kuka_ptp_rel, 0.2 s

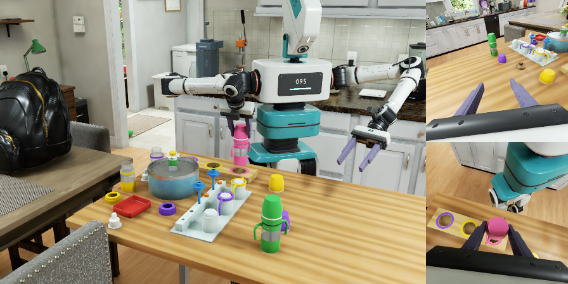R joints 106 84 -96 129 -53 102 -97, 214 -282 187, -42 26 -87, 54 84 -1, 59. L joints 110 41 -130 106 -29 5 -54, 544 27 156, 40 -75 -53, -88 -47 0, 75. Torso joints 400. Base. Camera 1735 -760 715, -92 22 -33, 23 97 0

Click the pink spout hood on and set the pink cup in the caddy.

R: PTP_REL {A1 -0.91, A2 -0.53, A3 -0.46, A4 -2.00, A5 -0.98, A6 0.07, A7 -1.80}
R: GRIP(50.9)
L: PTP_REL {A1 -0.05, A2 -0.04, A3 0.04, A4 -0.08, A5 0.01, A6 0.04, A7 0.00}
